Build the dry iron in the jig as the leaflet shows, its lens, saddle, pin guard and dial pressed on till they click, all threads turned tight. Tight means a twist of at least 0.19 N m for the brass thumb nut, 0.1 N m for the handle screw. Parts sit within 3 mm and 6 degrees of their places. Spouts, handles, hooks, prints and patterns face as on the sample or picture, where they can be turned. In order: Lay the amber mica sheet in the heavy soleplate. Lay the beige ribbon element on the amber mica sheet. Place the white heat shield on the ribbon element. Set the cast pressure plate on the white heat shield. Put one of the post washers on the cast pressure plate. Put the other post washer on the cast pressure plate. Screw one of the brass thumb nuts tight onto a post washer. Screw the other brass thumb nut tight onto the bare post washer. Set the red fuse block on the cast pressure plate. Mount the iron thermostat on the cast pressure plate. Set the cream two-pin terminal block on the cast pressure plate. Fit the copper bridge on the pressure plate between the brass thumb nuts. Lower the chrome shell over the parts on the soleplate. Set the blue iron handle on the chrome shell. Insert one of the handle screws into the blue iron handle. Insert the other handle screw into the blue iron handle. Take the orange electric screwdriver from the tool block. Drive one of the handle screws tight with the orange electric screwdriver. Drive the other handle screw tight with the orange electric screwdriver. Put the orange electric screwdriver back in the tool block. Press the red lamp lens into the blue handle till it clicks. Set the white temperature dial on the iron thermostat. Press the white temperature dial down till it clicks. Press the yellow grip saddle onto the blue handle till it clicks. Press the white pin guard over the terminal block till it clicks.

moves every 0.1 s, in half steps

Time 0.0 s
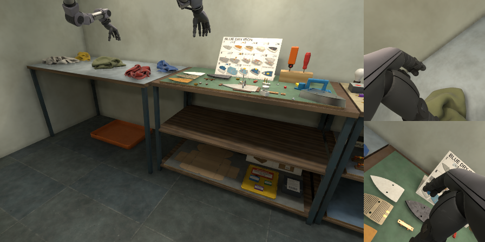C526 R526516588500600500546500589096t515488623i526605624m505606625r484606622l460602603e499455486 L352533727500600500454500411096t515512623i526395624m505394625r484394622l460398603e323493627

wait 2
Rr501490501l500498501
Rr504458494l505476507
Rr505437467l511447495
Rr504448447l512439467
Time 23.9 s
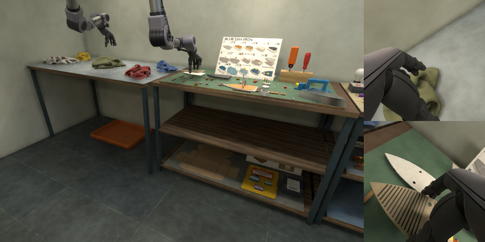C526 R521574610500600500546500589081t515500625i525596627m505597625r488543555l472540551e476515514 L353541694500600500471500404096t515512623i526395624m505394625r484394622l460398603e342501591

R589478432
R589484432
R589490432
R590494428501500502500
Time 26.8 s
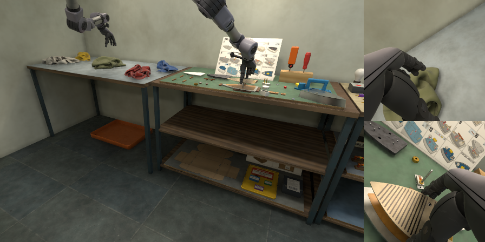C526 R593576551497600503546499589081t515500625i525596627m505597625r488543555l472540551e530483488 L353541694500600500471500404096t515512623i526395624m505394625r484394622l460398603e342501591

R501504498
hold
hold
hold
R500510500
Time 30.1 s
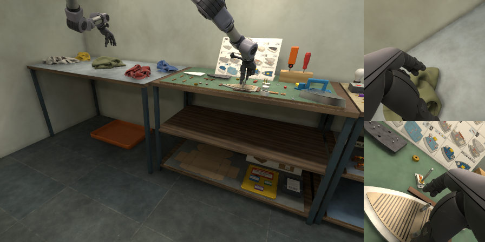C526 R593576551497600503546499589096t515488623i526604625m505606625r489540566l473537559e530484489 L353541694500600500471500404096t515512623i526395624m505394625r484394622l460398603e342501591

R499462502
R499474502
R500486500
R498494499
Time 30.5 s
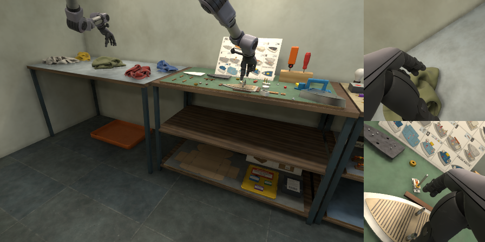C526 R593571551497600503546499589096t515488623i526604625m505606625r489540566l473537559e532479485 L353541694500600500471500404096t515512623i526395624m505394625r484394622l460398603e342501591

R500496500
hold
hold
hold
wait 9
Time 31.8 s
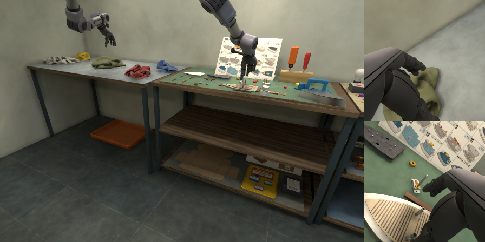C526 R593571551497600503546499589096t515488623i526604625m505606625r489540566l473537559e532478485 L353541694500600500471500404096t515512623i526395624m505394625r484394622l460398603e342501591

R487500515
R473500534
R456502556
R444504571
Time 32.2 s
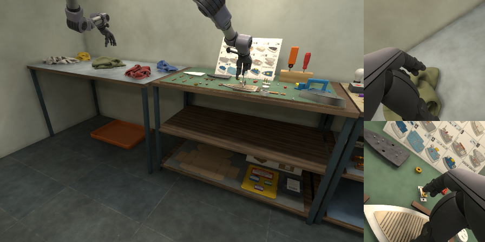C526 R587571560496600503546499589096t515488623i526604625m505606625r489540566l473537559e530482485 L353541694500600500471500404096t515512623i526395624m505394625r484394622l460398603e342501591

R436502583
R433502587498500499500
R435502587
R434502589
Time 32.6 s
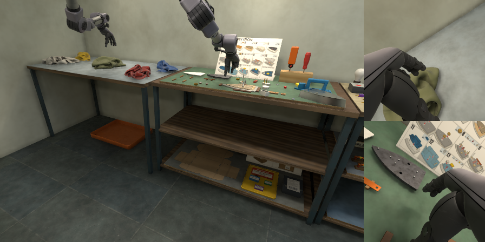C526 R573571578497600502546500589096t515488623i526604625m505606625r489540566l473537559e520494492 L353541694500600500471500404096t515512623i526395624m505394625r484394622l460398603e342501591

R433502587499498498500
R430502588
R432504589
R435502587
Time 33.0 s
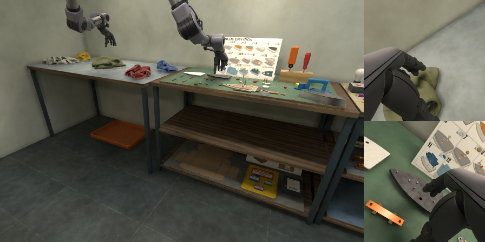C526 R560572596498600502545500589096t515488623i526604625m505606625r489540566l473537559e509504505 L353541694500600500471500404096t515512623i526395624m505394625r484394622l460398603e342501591

R432502589499500498500
R430502588
R430502588
R435502585
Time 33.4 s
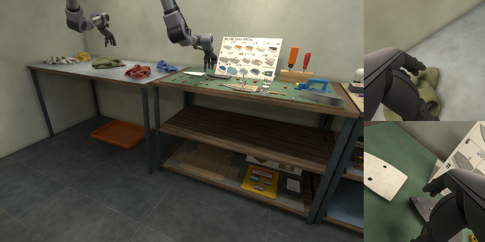C526 R545572615499600501546500589096t515488623i526604625m505606625r489540566l473537559e496510522 L353541694500600500471500404096t515512623i526395624m505394625r484394622l460398603e342501591

R435502585499500498500
R436502583
R438502578
R447502568
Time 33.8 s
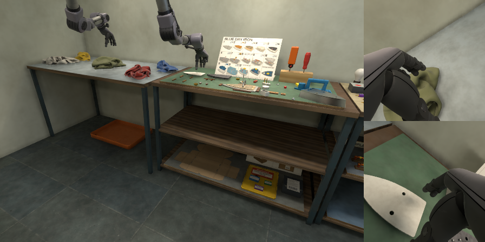C526 R532573632500600500546500589096t515488623i526604625m505606625r489540566l473537559e485510539 L353541694500600500471500404096t515512623i526395624m505394625r484394622l460398603e342501591

R457502554
R466502544
R477502529
R489500516
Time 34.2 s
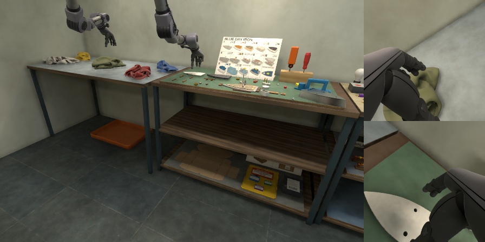C526 R526573641500600500546500589096t515488623i526604625m505606625r489540566l473537559e480508548 L353541694500600500471500404096t515512623i526395624m505394625r484394622l460398603e342501591

R496500507
R497500503
hold
R500500500
hold
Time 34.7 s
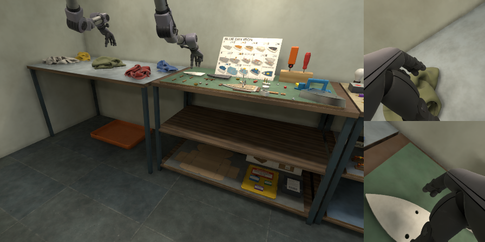C526 R526573641500600500546500589096t515488623i526604625m505606625r489540566l473537559e480507549 L353541694500600500471500404096t515512623i526395624m505394625r484394622l460398603e342501591

hold
hold
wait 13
R500516500498502499500t500501501i500499500m500498500
R498532499i500499500
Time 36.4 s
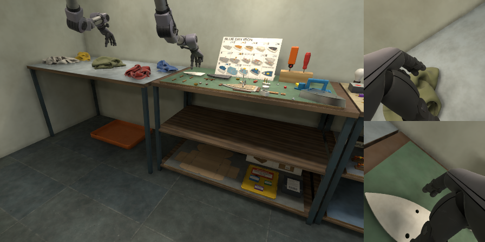C526 R526575641500600499546501589096t515488623i526602626m505605625r489540566l473537559e480507549 L353541694500600500471500404096t515512623i526395624m505394625r484394622l460398603e342501591

R498540499i500501500
R500538500
R500534500
R501528498
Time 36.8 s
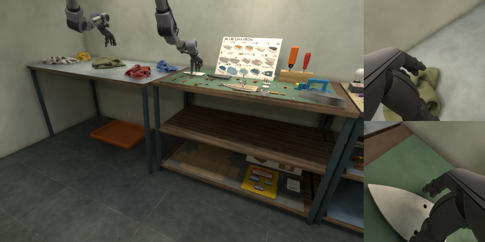C526 R526583641500600499546501589096t515490624i526603625m505604625r489540566l473537559e480506552 L353541694500600500471500404096t515512623i526395624m505394625r484394622l460398603e342501591

R500520500
R500514500
R500508500
hold
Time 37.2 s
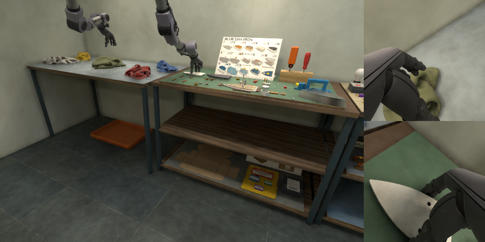C526 R526585641500600499546501589096t515489623i526603625m505604625r489540566l473537559e481505554 L353541694500600500471500404096t515512623i526395624m505394625r484394622l460398603e342501591

hold
Rt500505501i500499500m500498500
Rt500508501i500496500m500495500
Ri500497500m500495500
Rt500505500i500501499m500495500
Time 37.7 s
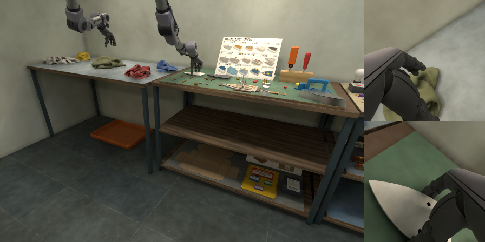C526 R526585641500600500546500589087t515496625i525596627m505600625r489540566l473537559e481505554 L353541694500600500471500404096t515512623i526395624m505394625r484394622l460398603e342501591

Rm500495500
Rt500504501i501506499m500498500
Rt500510501i500502499m500497500r500500498l500500498
Rt500515501i500499500m500494500r500500497
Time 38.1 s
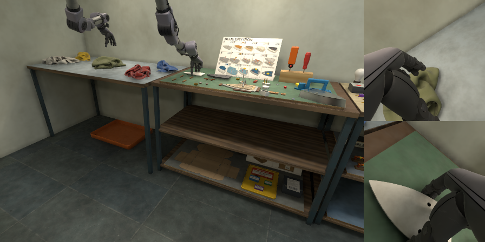C526 R526585641500600499546500589085t515498625i525599627m505598625r489540566l473537559e481505554 L353541694500600500471500404096t515512623i526395624m505394625r484394622l460398603e342501591

R500498500t500513501l500500497
R500490500t500512500i500496501m500489500r500500497
R500480500i500495501r500500497l500500498
R500470500m500488500l500500498
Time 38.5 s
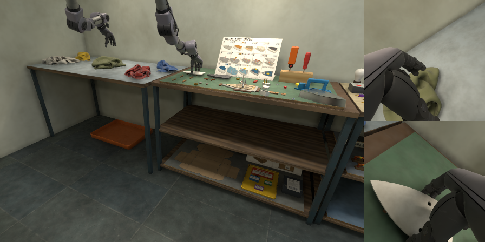C526 R526583641500600500546500589081t515501625i525597627m505598625r489540561l473537556e480506553 L353541694500600500471500404096t515512623i526395624m505394625r484394622l460398603e342501591

R500466500i500497500r500500497l500500498
R499474502
R500484500t501514501m500490500r500501497l500501498
hold
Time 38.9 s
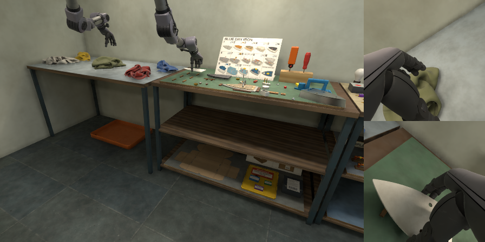C526 R526578641500600500546500589080t515501624i525596627m505597625r488540558l473538554e480507550 L353541694500600500471500404096t515512623i526395624m505394625r484394622l460398603e342501591

R500496500
Rt500514500i500497500m500489500r500501499l500501498
hold
hold
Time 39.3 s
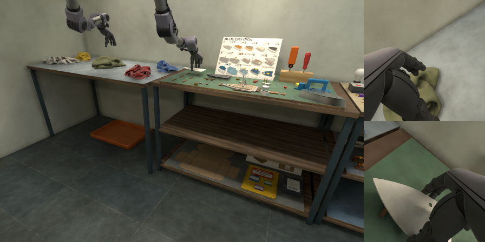C526 R526577641500600499546501589080t515501625i525595626m505597625r488542556l472539552e480507550 L353541694500600500471500404096t515512623i526395624m505394625r484394622l460398603e342501591

hold
Rt500510501i500499501m500492501r500501499l500501499
Rt500508500i501500500m500493500 B498497503
Rt500506501m500494500l500501500 B494491510
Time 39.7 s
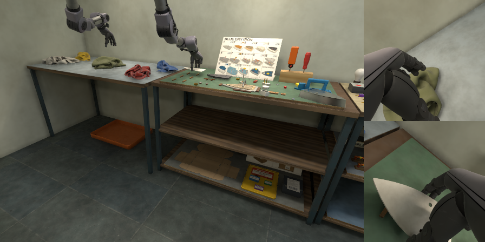C526 R525577641500600500546500589081t515501624i525596626m505598625r488543556l472540551e480507550 L353541694500600500471500404096t515512623i526395624m505394625r484394622l460398603e342501590

R502500499t500511501i500498501m500490500r500500501 B489483517
Rt500513501i500497501m500489500 B485476524
Rt500514501 B482469530
Rr500500499 B478462537
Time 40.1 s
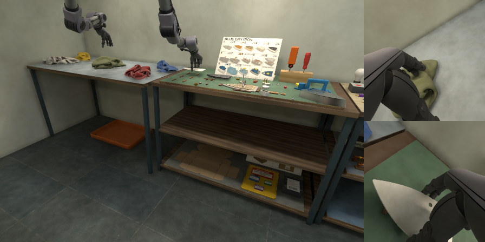C526 R525577640500600499540501592080t515501625i525596627m505597625r488543557l472540551e485507547 L349541681500600500477500403096t515512623i526395624m505394625r484394622l460398603e345501577

Rt500514500i500497500r500500499 B475456543
B472450549
B470446553
B468444555
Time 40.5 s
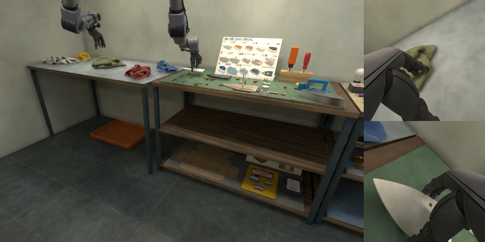C526 R524578638500600499527501596080t515501624i525595626m505597625r488543556l472540551e497507540 L344541654500600500491500400096t515512623i526395624m505394625r484394622l460398603e354501551

B466440558
B466439560
Rt500512501i500498501 B464435563
B464435563
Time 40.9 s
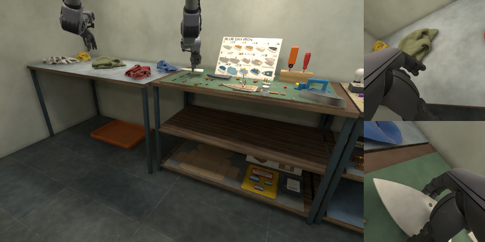C526 R522577636500600499510501599080t515501624i525596626m505597625r488543556l472540551e514507534 L343541620500600500508500400096t515512623i526395624m505394625r484394622l460398603e371501520

B464436563
Rt500514500i500497500 B465437562
Ri500497500 B467440558
Ri500497500 B468443556
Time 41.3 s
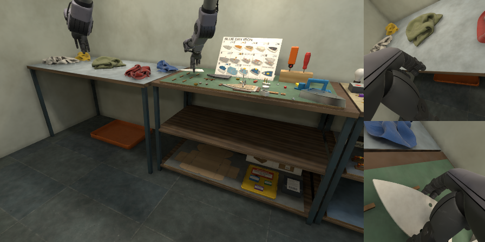C526 R522578632500600499492501600080t515501624i525595626m505597625r488543556l472540551e531507531 L348541585500600500526500403096t515512623i526395624m505394625r484394622l460398603e393501492

Rm500489500 B470447552
B472451548
Rt501512501i500498500m500491500 B475456543
Rt501511501i500499500m500492500 B479463536
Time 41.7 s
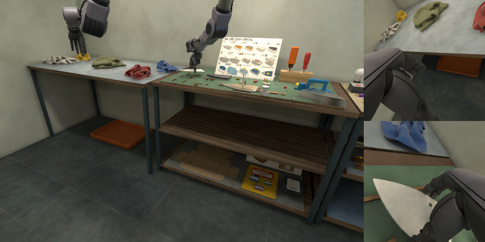C526 R523578630501600499478501598080t515501624i525595626m505597625r488543556l472540551e546507531 L357542558500600500539500408096t515512623i526395624m505394625r484394622l460398603e414501472

Rt500510501m500493500 B482469531
Rm500491500 B485476525
Rt500513501i500497501m500489500 B489483517
Rt500514501i500497501 B494490510
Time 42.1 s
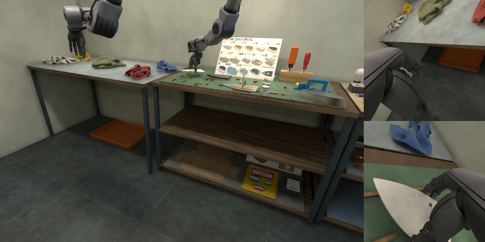C526 R522578629501600500471501596081t515501625i525596626m505598625r488543556l472540551e553507532 L363541545500600500546500411096t515512623i526395624m505394625r484394622l460398603e427501464

Ri500497501
Ri500497500
Ri500497500
hold
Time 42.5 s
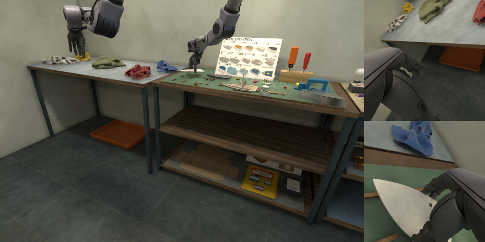C526 R522577629500600500470500595080t515501625i525595626m505598625r488543556l472540551e554507532 L363541544500600500547500412096t515512623i526395624m505394625r484394622l460398603e428501463

hold
hold
R513494485500502500500
R529488467500506500500
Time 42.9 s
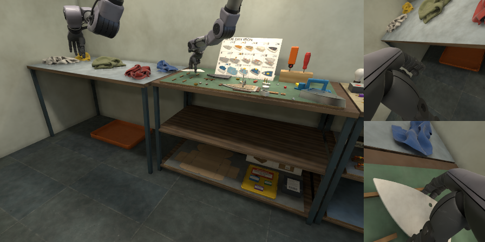C526 R523577628500600500471500596080t515501625i525595626m505598625r488543556l472540551e555507531 L363541544500600500547500412096t515512623i526395624m505394625r484394622l460398603e428501463

R550484444500510500500
R563478429501514498500
R572476419499518498500
R573476415499520498500
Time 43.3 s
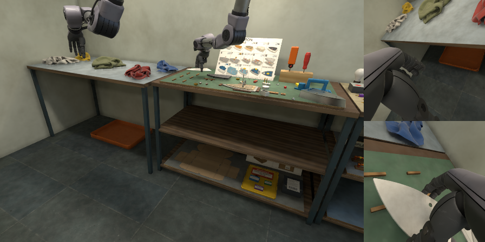C526 R535572614501600500480500598080t514501625i525595626m505598625r488543556l472540551e565514514 L363541544500600500547500412096t515512623i526395624m505394625r484394622l460398603e428501463

R575482414501522498500
R575490414501524498500
R576496412499524498500
R576498412499524498500
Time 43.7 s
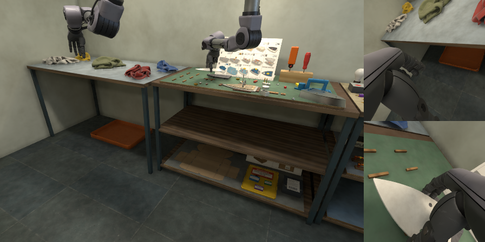C526 R550570596502600500497500600080t514501625i525595626m505598625r488543556l472540551e577515495 L363541544500600500547500412096t515512623i526395624m505394625r484394622l460398603e428501463

R577500414499526498500
R575500414499526498500
R575500414501526498500
R576502412501526498500
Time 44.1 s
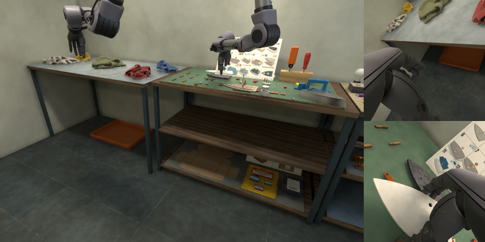C526 R566569578503600499515500599080t514501625i525595626m505598625r488543556l472540551e589511477 L363541544500600500547500412096t515512623i526395624m505394625r484394622l460398603e428501463

R578502412499524498500
R577502414499524498500
R575500414501522498500t501514500i500497501
R573500413501520498500
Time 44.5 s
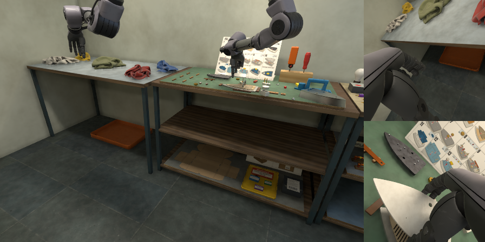C526 R580569561504600499530500595080t515501625i525595626m505598625r488543556l472540551e602501462 L363541544500600500547500412096t515512623i526395624m505394625r484394622l460398603e428501463

R570500418499518498500
R564502429498516499500
R550508444500510500500
R537514459501506498500
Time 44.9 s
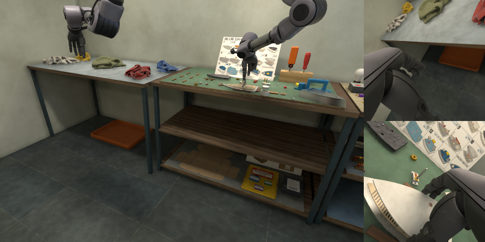C526 R595570544505600498542500591080t515502625i525596627m505597625r488543556l472540551e612490453 L363541544500600500547500412096t515512623i526395624m505394625r484394622l460398603e428501463

R519518477
R506516493498502499500
R499510502
hold
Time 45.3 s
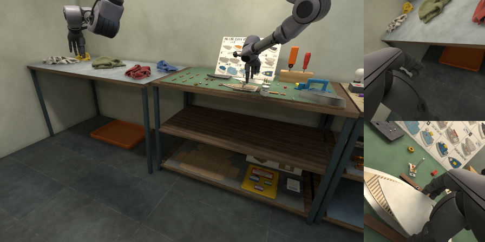C526 R597573541505600498544500590079t515502625i525595627m505597625r488543556l472540551e613489452 L363541544500600500547500412096t515512623i526395624m505394625r484394622l460398603e428501463

R501502498
hold
hold
hold
R491500518502500501500
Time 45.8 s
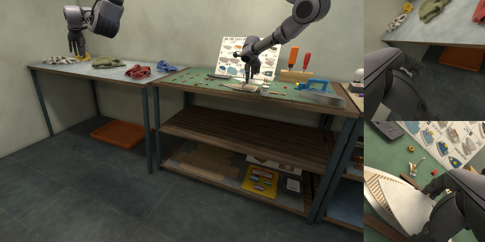C526 R597573541505600498544500590079t515502625i525595627m505597625r488543556l472540551e613489452 L363541544500600500547500412096t515512623i526395624m505394625r484394622l460398603e428501463

R481500536
R473502548502498499500
R476502545
R484506533
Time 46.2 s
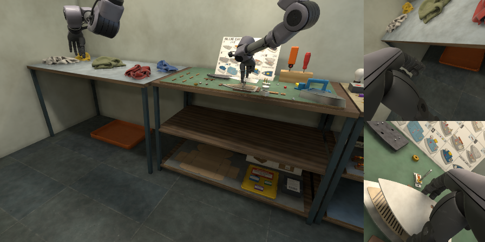C526 R593574550506600499543498590079t515502625i525595627m505597625r488543556l472540551e609495457 L363541544500600500547500412096t515512623i526395624m505394625r484394622l460398603e428501463

R493508517
R496510507
R498510501
R500508500
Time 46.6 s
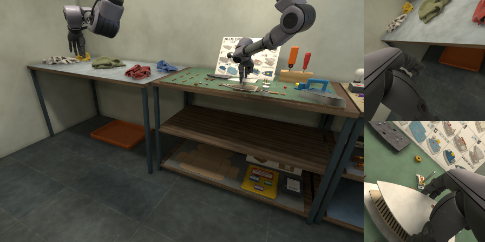C526 R592576552506600499543498590079t515502625i525595627m505597625r488543556l472540551e607497459 L363541544500600500547500412096t515512623i526395624m505394625r484394622l460398603e428501463

R500506500
Rt500511500i501497500
R501504498i501498500
Rt500510501i501499500m499492500
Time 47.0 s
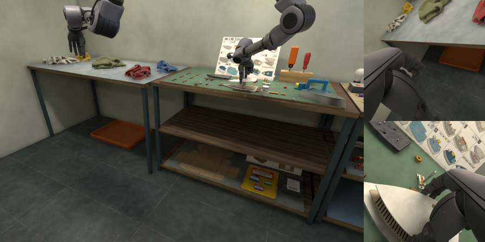C526 R592576552506600499543498590079t515502624i525595626m505597625r488543556l472540551e607497459 L363541544500600500547500412096t515512623i526395624m505394625r484394622l460398603e428501463

Rt500508501i501500500m499494500
Rt500505501i501501500m499495500
Ri501501500m499494500r500500501l500499501
Rt500509500i500498500m499491500
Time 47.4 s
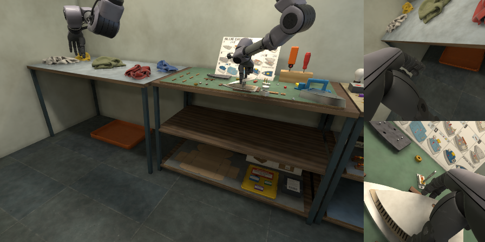C526 R592576552506600499543498590080t515502625i525596626m505597625r488543556l472540551e607497459 L363541544500600500547500412096t515512623i526395624m505394625r484394622l460398603e428501463

R500498500t500513500i500496500m499489500
R500494500l500501500
R500492500m499491500l500501499
R500492500t500509500i500499500m499493500r500500499
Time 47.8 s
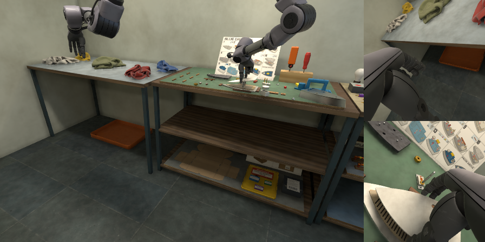C526 R592575552506600499543498590078t515502624i525595626m505597625r488543556l472540551e607497459 L363541544500600500547500412096t515512623i526395624m505394625r484394622l460398603e428501463

R500494500t500506500i500501500m499494500
R500496500t501504500m499495500r500500501l500499501
Rt501503500i500502500m499496500r500499502l500499502
Rt501503501r500499503l500499503
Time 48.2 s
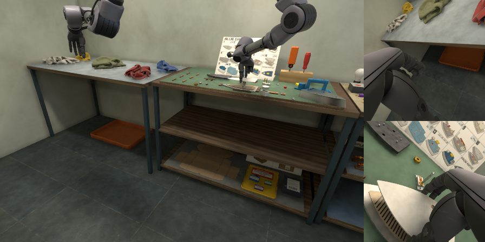C526 R592575552506600499543498590081t515501624i525597626m505597625r488542557l472539552e608497459 L363541544500600500547500412096t515512623i526395624m505394625r484394622l460398603e428501463

Rt500502501r500499503l500499503
Ri500501500r500499504
Rt499505500i500499500m500496500l500499502
R498502501500496500500t499510500i500497500m500494500
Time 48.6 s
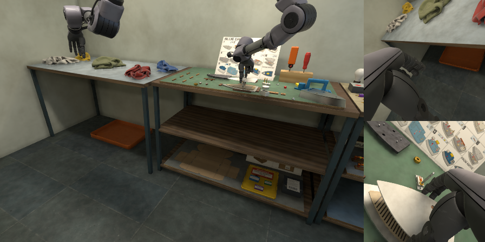C526 R592575552506600499543498590081t515500625i525597626m505596625r489541561l473538555e608497459 L363541544500600500547500412096t515512623i526395624m505394625r484394622l460398603e428501463

R495504503t500515500i500494501m500491500r500500498l500500499
R497506503500496500500l500500498
R500504500t500509500i500499500m500493500
R502502501t500506500i500501500m500494500r500501497l500501498
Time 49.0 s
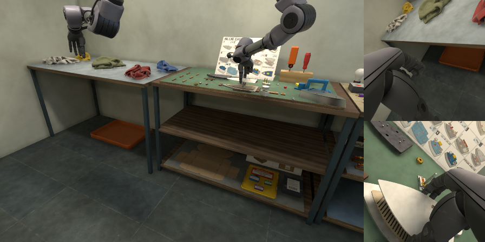C526 R591575552506600499541498591079t515502624i525595626m505597625r488541559l473538554e607497459 L363541544500600500547500412096t515512623i526395624m505394625r484394622l460398603e428501463

Rt500504501m500495501r500501498
R499502502t500503501i500502500m500496501r500501499
R498502501t500503501r500500502l500500501
Rt500504500m500495500r500499503l500499502
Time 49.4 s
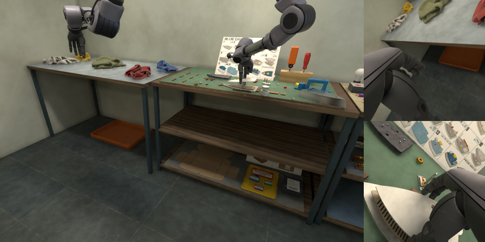C526 R591576552506600499541498591081t515501625i525597626m505597626r488542559l473539553e607497460 L363541544500600500547500412096t515512623i526395624m505394625r484394622l460398603e428501463

R498500499t500509500i500497500m500492499
Rt501515500i500494501m500490499r500500499l500500499
R499502498
R501502498t500511500i500498500m500492500r500501497l500501498
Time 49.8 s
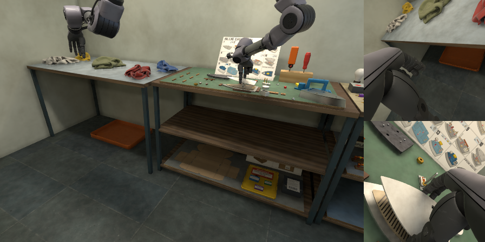C526 R591576552506600499541498591078t515502624i525594626m505596625r488542559l473539553e607497459 L363541544500600500547500412096t515512623i526395624m505394625r484394622l460398603e428501463

Rt500508500i500499500m500494500l500501498
Rt500505500i500501499m500495500l500501499
R502500501t500504501i500502500
Rt500503501m500496500r500500502l500499502
